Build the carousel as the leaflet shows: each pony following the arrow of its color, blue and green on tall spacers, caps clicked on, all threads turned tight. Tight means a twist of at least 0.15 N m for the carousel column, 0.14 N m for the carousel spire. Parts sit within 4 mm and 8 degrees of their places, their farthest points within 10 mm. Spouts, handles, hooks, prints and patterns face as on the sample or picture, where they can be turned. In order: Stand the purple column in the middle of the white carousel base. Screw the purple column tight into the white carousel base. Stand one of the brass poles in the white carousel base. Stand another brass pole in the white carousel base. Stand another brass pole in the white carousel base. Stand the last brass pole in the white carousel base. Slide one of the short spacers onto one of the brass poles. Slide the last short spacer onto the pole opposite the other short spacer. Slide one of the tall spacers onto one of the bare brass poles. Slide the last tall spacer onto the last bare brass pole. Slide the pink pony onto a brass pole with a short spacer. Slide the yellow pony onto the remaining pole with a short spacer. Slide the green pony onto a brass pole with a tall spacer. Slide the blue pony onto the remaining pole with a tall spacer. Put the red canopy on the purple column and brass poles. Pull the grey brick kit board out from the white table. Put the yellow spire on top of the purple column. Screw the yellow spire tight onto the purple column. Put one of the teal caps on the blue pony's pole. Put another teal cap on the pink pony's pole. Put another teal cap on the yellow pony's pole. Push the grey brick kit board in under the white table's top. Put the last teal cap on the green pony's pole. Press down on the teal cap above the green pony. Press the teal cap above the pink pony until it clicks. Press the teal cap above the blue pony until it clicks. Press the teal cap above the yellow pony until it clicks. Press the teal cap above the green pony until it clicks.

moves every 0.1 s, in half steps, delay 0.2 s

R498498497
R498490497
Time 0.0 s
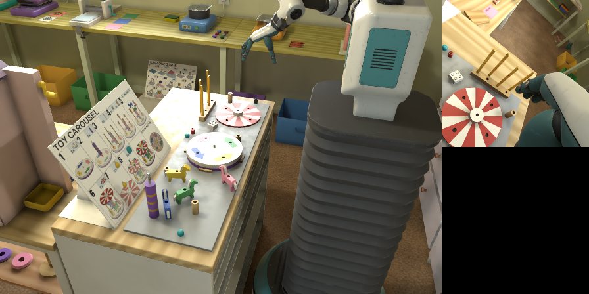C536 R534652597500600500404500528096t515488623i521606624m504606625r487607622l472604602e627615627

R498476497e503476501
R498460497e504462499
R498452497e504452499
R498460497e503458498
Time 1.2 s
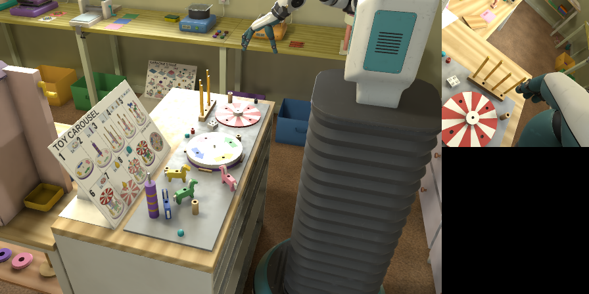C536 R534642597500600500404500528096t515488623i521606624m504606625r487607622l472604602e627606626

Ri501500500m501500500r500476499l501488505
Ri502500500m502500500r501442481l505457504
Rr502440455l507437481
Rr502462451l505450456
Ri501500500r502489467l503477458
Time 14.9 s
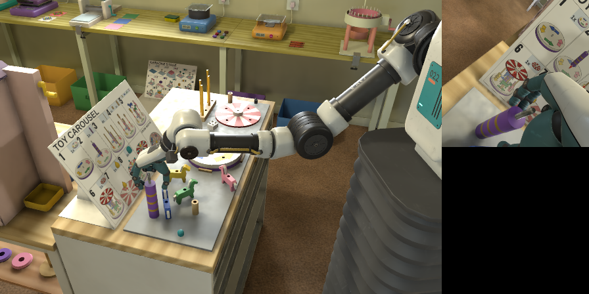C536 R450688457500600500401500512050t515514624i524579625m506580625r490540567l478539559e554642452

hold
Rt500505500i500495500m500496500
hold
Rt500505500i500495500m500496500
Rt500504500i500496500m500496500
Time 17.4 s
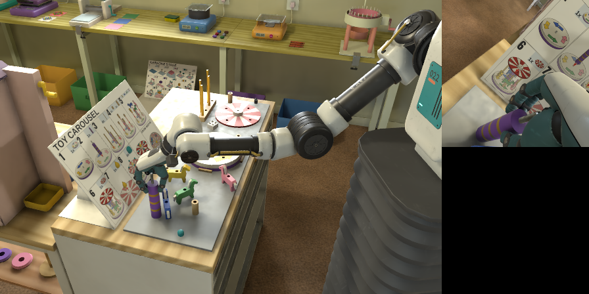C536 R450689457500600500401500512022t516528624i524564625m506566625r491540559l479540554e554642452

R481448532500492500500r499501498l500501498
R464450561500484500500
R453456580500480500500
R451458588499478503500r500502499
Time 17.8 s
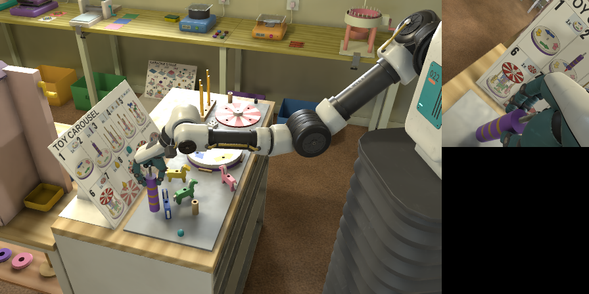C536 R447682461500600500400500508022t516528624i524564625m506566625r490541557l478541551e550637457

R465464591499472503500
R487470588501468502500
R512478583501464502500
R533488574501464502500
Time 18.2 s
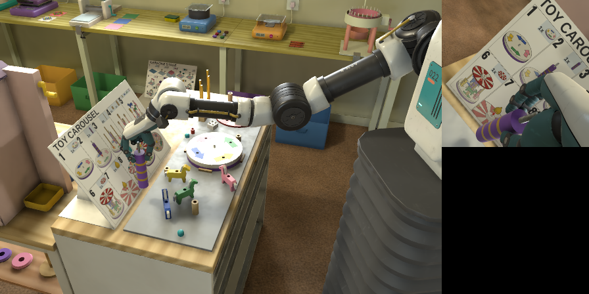C536 R438675480500600500401500490022t516528624i524564625m506566625r490543555l478542551e540624470

R545496571501462502500
R550496568499462503500
R552496564498462501500
R557496560500462500500
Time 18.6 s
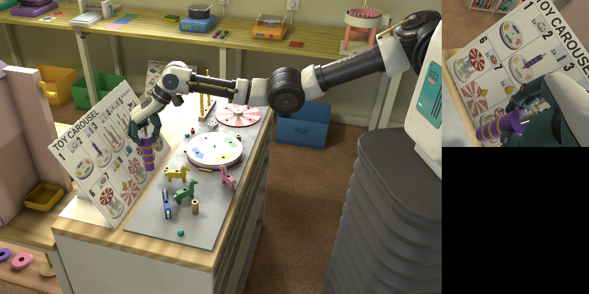C536 R444673496498600500407499464022t516528624i524564625m506566625r490543555l478542551e544625484

R564496556500462500500
R569496553500462500500
R575496551500464500500
R581496549500462500500
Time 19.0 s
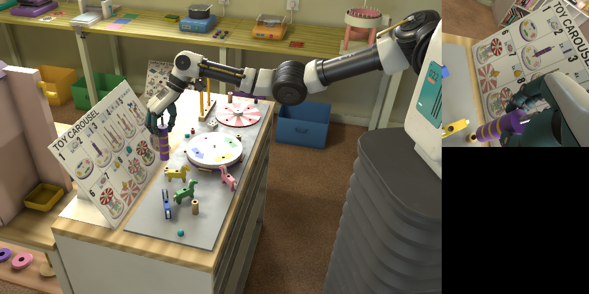C536 R456673509498600500420498440022t516528624i524564625m506566625r490543555l478542551e550626497

R584496547500462500500
R585496544498462501500
R585496544500464500500
R585496544500464500500
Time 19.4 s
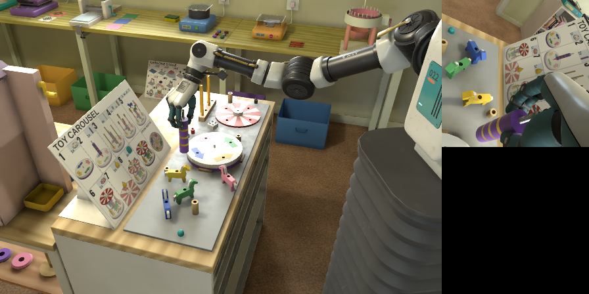C536 R472673519497600499440498420022t516528624i524564625m506566625r490543555l478542551e560628509

R581496542500464500500
R574500539500468500500
R554512526500478500500
R532522512500488500500
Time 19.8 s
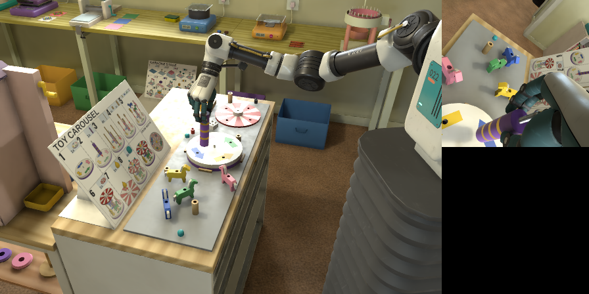C536 R489673528496600499463497407022t516528624i524564625m506566625r490543555l478542551e569627520

R514516503499494498500
R504504499
hold
hold
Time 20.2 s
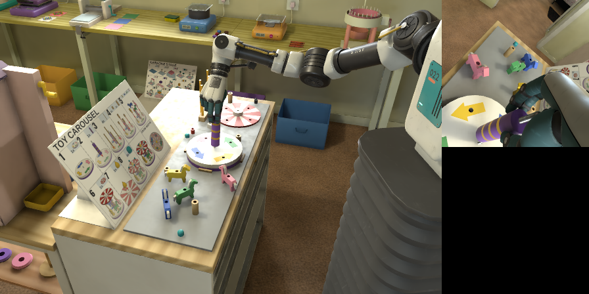C536 R495677531497600498471497404022t516528624i524564625m506566625r490543555l478542551e570627520

R498498508503500501500
R494500516504500499500
R495498511
hold
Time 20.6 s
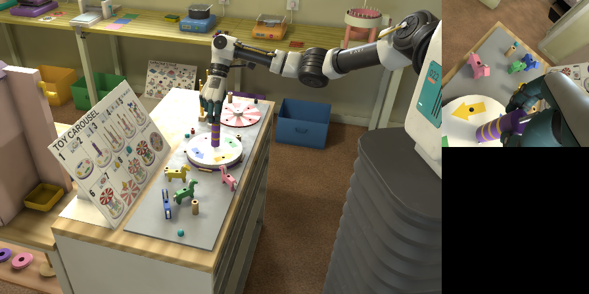C536 R494677533497600499471498404022t516528624i524564625m506566625r490543555l478542551e568626519

hold
hold
hold
hold
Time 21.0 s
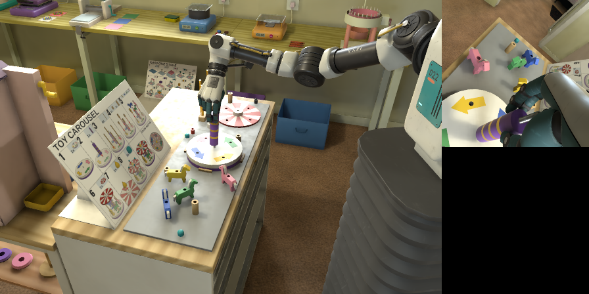C536 R493677534497600499471499404022t516528624i524564625m506566625r490543555l478542551e567625519

hold
R503494498
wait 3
R503502498502500499500
R502508496502500496500
R501512494
R502512496
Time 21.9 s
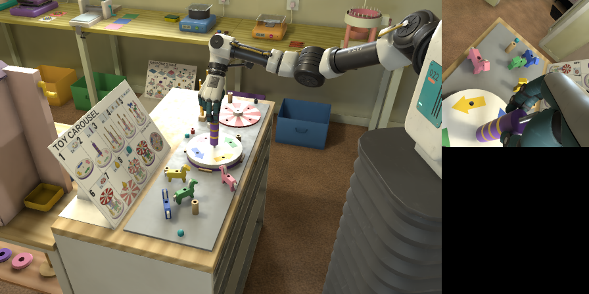C536 R493678534498600500471499404022t516528624i524564625m506566625r490543555l478542551e566625518

hold
R505500497
hold
hold
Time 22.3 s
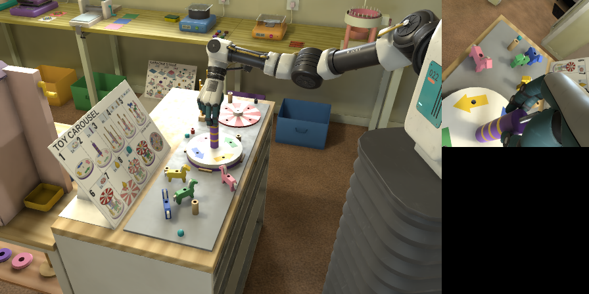C536 R493681534499600500471500404022t515528624i524564625m506566625r490543555l478542551e565626517

R504498502500530500500t501521493i498488496m500488495
R504498502500562500500t501518495i498490497m500490496
R505498504500580500500t500515496i498491498m500491497
R503498505498586501500t500513497i498492498m499491497
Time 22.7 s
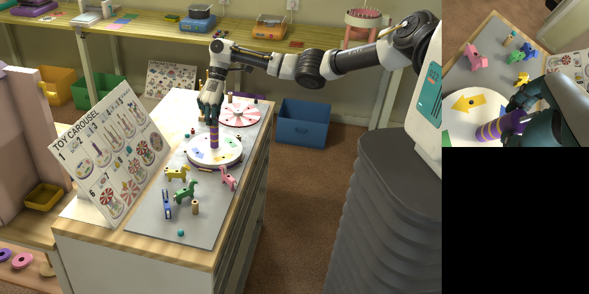C536 R493681534499600501452500412023t515528624i524565625m507567625r490543555l478542551e573628521

R503498505498586501500t501511498m499492498
R503498505500582500500t500510497
R501498504500580500500t500509498m500491497
R501498504500578500500t499508498i498491498
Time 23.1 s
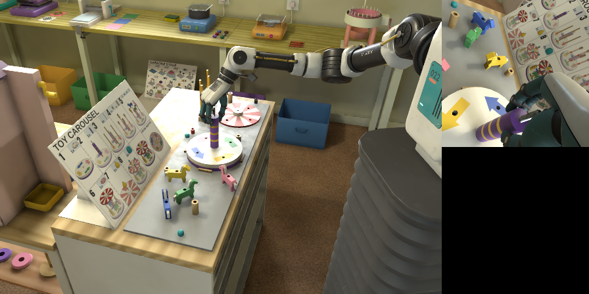C536 R493681534500600500411500454023t516529624i524566626m506568626r490543555l478542551e591629530

R502498506501578502500
R502498506501578502500m500492497
R503498508502588499500
R503498508501602497500
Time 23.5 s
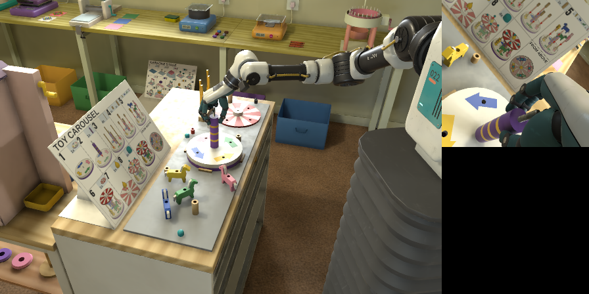C536 R493681534499600500400499508024t517527624i524566626m507566625r490543555l478542551e598634527

R504498509502614499500
R504498509502616499500t495510497m500495498
R504498507502618499500
R505498504503616498500i499494498m499500500
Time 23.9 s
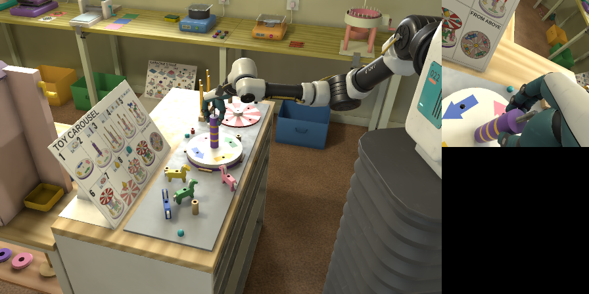C536 R493681535499600499433501574024t517524625i523564626m507562624r490543555l478542551e589648510

R504498502503616498500
R503496501503618498500t502514497i500497499m500499500
R502496499502612499500t506514498m500499500
R500496500502604499500t509513498
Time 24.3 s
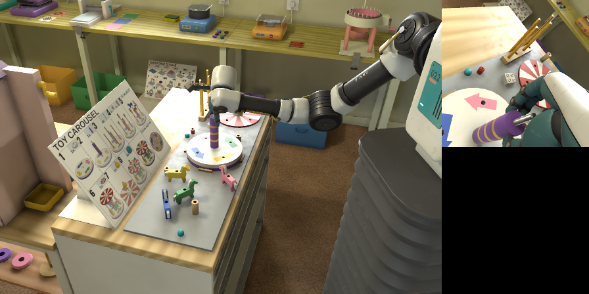C536 R494681535500600499510501599023t508524624i523562625m506562624r490543555l478542551e568648492

R499494503502596499500t510513498
R499494503502586499500i499497499
R501494504503572501500t511513498
R503494505503546501500
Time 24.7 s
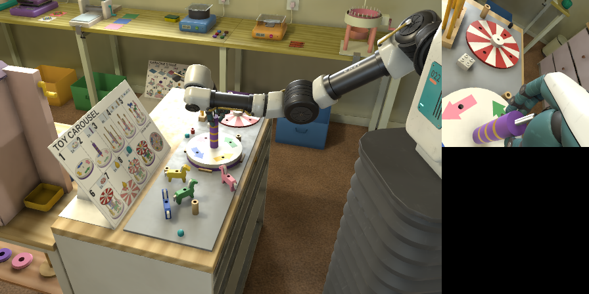C536 R493681535500600499570500571023t508524624i523563625m506561624r490543555l478542551e550633486

R503494505503520501500t511513498
hold
Rt511514498
R503496508500502500500t509512498i500496499
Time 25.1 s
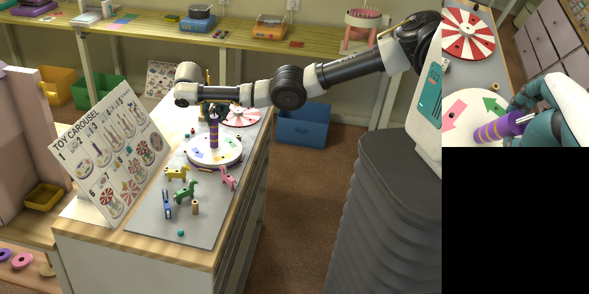C536 R493681534500600500583500556023t510524624i523563625m506562624r490543555l478542551e545626486

Rt503505500i500498500
Rt499499500i500501500m500501500
Rt500497500i500503500m500503500
Rt501497499i500506500m500505500
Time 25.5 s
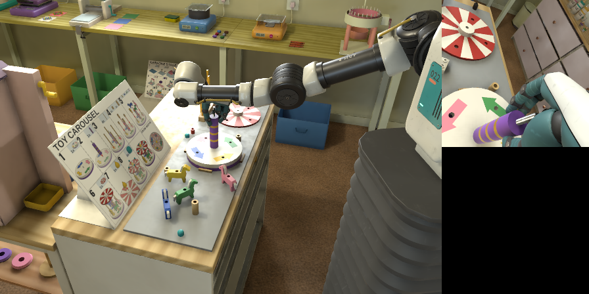C536 R493681535501600499583500555025t510522625i523563625m506562624r490543555l478542551e544625486

Rt504498499i500507500m500508500r500498504l500499503
Rt506500500i500506500m500507501
Rt506501500r500498507l501498506
R505494497501498502500t505502500i501502500r500500504l500499504
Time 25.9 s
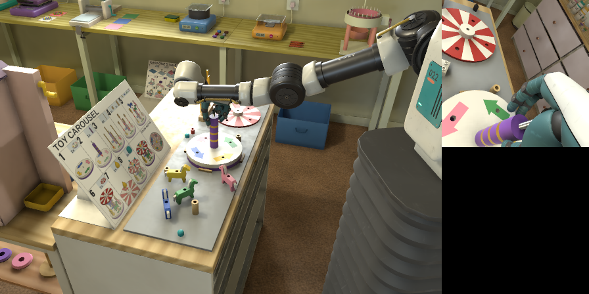C536 R493681536501600500584500555037t512518624i523571625m506570624r490542558l478541553e544625486

R502496496501482502500t504502500r500500504l500500503
R502496496500460500500t501502500m500501500l500500502
R502496496500448500500r500500502
R502496496500444500500t498501500r500500502
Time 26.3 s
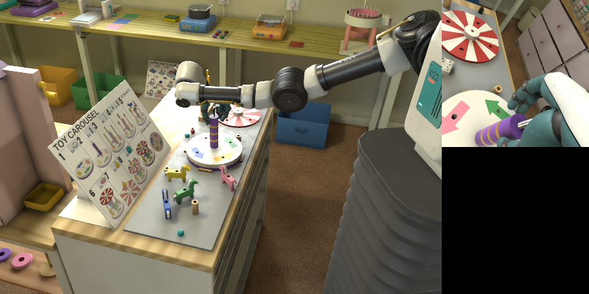C536 R493681535500600500575500566037t517519624i524572625m506572625r490541563l478540557e548631486

R502496496500444500500l501500501
R499496496500444500500t498501500r500499501
R499496496500446500500r500499501l500500501
R499496496500444500500
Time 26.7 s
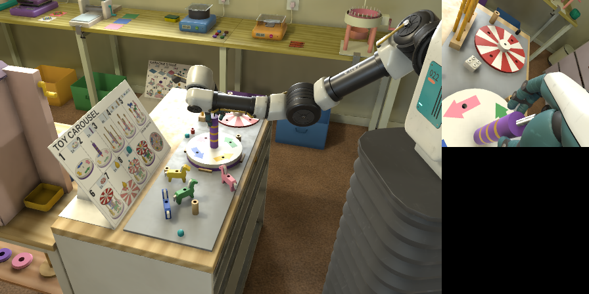C536 R493681535500600500544500590037t515520624i524572625m506572625r490541565l479540559e559642488

R501496497501444502500t500501500
R501496497501444502500
R499496496500444500500
R499496496500444500500
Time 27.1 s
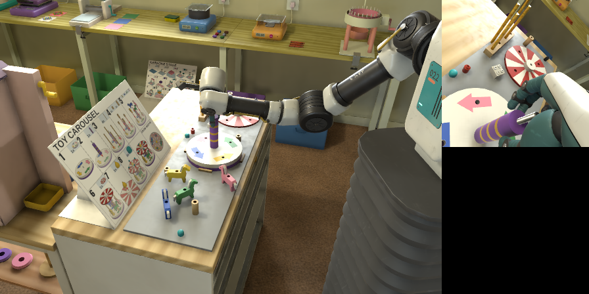C536 R492681535500600500504500600036t515521624i524572625m506572625r490540566l478540559e569648492

R499496496500444500500
R499498496500444500500
R499496496498446501500
R499496496498446501500
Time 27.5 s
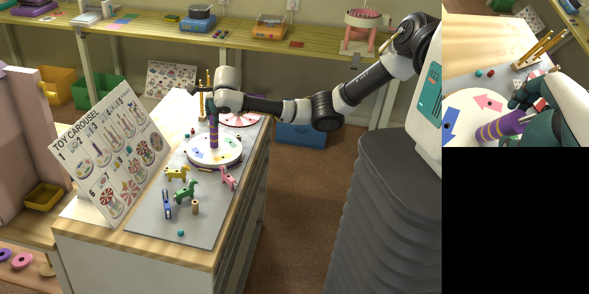C536 R492681534501600500464500593036t515521624i524573625m506572625r490540566l478540559e579651498

R499496496501444502500
R499496496501442502500
R501496497498428501500
R501496497498406501500
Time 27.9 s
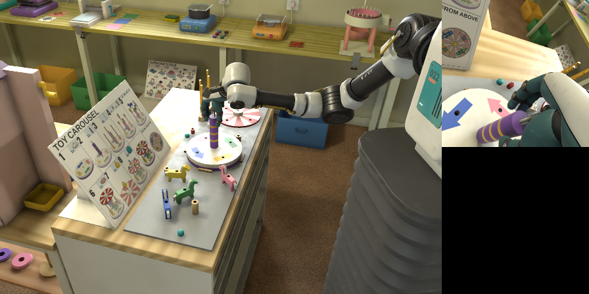C536 R491681533500600501430500571036t515521624i524573625m506572625r490540566l478540559e588649508

R502496499500400500500
R502496499498408501500
R501496497498414501500
R499496498498420501500
